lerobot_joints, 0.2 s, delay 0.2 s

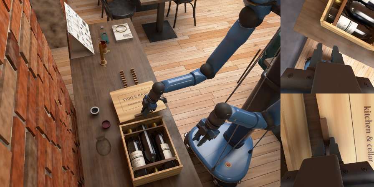R joints 10 19 74 0 -71 2, 631 -312 80, 37 -7 -93, -20 -98 -1, 15. L joints -23 15 110 -9 -103 19, 547 57 241, 40 0 -92, 0 -100 0, 25. Torso joints 791. Base. Camera 1047 325 1264, -32 -52 -79, -85 52 0
{"right_j1.pos": 9.9, "right_j2.pos": 19.4, "right_j3.pos": 73.9, "right_j4.pos": -0.2, "right_j5.pos": -71.1, "right_j6.pos": 1.6, "right_grip.pos": 15, "left_j1.pos": -22.8, "left_j2.pos": 14.8, "left_j3.pos": 110.3, "left_j4.pos": -9.2, "left_j5.pos": -102.9, "left_j6.pos": 19.2, "left_grip.pos": 27, "t1.pos": 791.2, "forward.pos": 0.0, "left.pos": 0.0, "turn_left.pos": 0.0}

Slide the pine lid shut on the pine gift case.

{"right_j1.pos": 9.7, "right_j2.pos": 19.3, "right_j3.pos": 74.9, "right_j4.pos": -0.7, "right_j5.pos": -71.9, "right_j6.pos": 1.7, "right_grip.pos": 0, "left_j1.pos": -22.8, "left_j2.pos": 14.7, "left_j3.pos": 110.5, "left_j4.pos": -9.2, "left_j5.pos": -102.9, "left_j6.pos": 19.2, "left_grip.pos": 27, "t1.pos": 791.3, "forward.pos": 0.1, "left.pos": -0.1, "turn_left.pos": 0.0}
